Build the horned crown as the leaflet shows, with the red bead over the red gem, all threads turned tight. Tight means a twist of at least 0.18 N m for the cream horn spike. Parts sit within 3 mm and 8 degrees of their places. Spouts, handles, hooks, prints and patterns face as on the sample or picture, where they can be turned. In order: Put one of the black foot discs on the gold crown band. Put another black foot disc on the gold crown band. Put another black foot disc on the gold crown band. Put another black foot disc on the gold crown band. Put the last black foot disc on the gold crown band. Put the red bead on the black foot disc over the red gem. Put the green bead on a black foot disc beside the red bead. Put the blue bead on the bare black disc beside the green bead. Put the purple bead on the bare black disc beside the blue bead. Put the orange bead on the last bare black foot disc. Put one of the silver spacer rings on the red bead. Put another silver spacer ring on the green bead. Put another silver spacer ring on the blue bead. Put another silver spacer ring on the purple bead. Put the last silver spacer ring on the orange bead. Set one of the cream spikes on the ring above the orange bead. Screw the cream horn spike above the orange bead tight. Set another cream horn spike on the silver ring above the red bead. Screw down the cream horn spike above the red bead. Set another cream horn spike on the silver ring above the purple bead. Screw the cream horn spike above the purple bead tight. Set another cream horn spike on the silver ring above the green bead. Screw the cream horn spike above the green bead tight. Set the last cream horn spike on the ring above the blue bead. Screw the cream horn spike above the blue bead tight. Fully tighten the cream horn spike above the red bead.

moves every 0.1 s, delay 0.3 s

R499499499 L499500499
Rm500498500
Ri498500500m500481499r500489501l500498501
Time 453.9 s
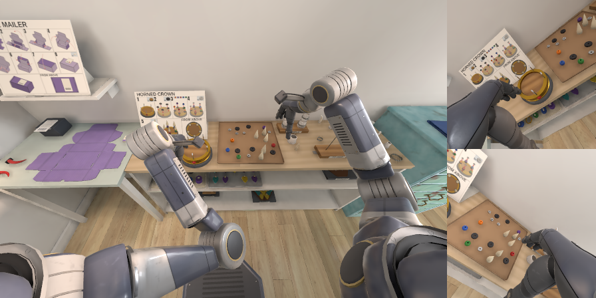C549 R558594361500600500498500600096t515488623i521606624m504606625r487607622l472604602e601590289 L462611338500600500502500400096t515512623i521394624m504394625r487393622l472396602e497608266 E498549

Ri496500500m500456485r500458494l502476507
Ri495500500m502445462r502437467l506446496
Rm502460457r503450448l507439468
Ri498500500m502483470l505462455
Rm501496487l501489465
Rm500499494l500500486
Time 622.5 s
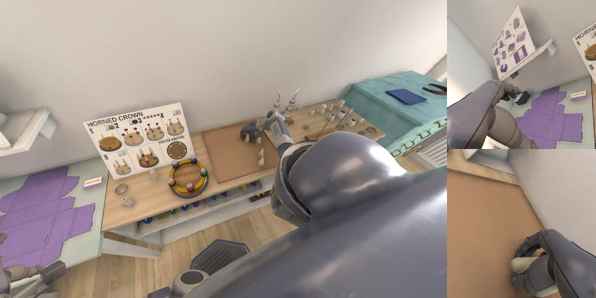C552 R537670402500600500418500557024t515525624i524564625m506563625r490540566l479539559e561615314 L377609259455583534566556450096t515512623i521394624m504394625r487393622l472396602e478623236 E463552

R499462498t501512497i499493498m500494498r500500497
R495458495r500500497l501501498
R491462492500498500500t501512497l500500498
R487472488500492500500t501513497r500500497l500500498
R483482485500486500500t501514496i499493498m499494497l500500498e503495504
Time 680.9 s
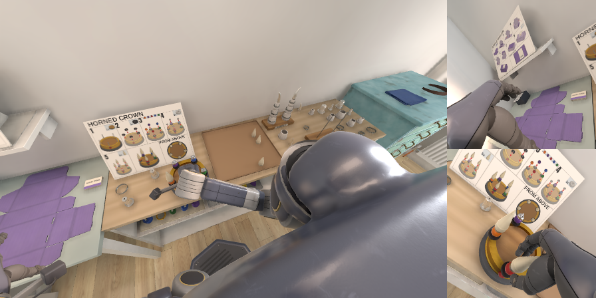C552 R463646320500600500464500593033t514523625i524570626m506572625r490542559l478540554e542631292 L377609259455583534566556450096t515512623i521394624m504394625r487393622l472396602e478624236 E463552

R500505500500489500500r500500502l501500502
R500503500500483500500
R500500500500476500500r500499501l500500502e524490518
R501500499500465500500r500499501
R501500499500455500500r500499501l500500501
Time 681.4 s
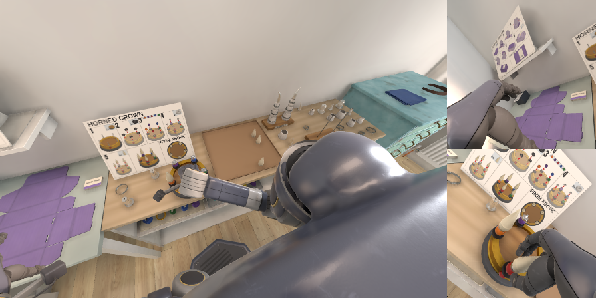C552 R463647320500600500453500588031t515524624i524570626m506570625r490541564l479540557e545631291 L377609259455583534566556450096t515512623i521394624m504394625r487393622l472396602e478624236 E463552

R501500499500451500500
R501499499499451500500
R500499499499451500500
R499499499500450501500
R499498500500450501500e489470535
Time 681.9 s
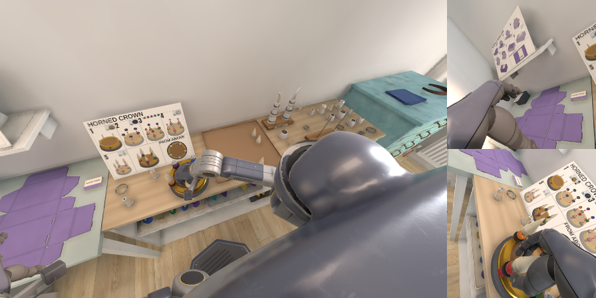C552 R463648320501600501405501532031t515524624i524570626m506570625r490540566l478540559e561620307 L377609259455583534565556450096t515512623i521394624m504394625r487393622l472396602e478623236 E463552

R499497500499451501500
R498498499499450501500
R499499499500450501500
R499499498500450500500
R499499498500450500500e453482519
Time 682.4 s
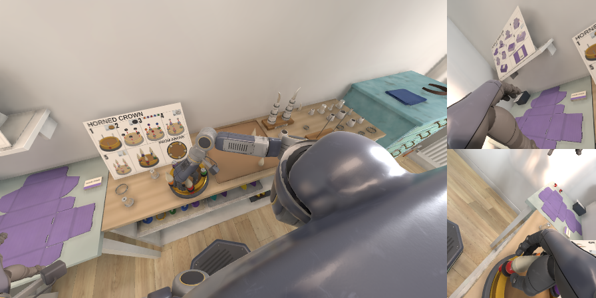C552 R463648320501600501418501443031t515524624i524570626m506570625r490540566l478540559e560602328 L377609259455583534566556450096t515512623i521394624m504394625r487393622l472396602e478623236 E463552

R499499498500451500500
R500499499500453500500t500503500i500495500m500496500e453482510
R500499499500461500500t500504500m500495500
R500500499500472500500i500494500m500495500
R501500499500485500500t500503500i500494500m500495500
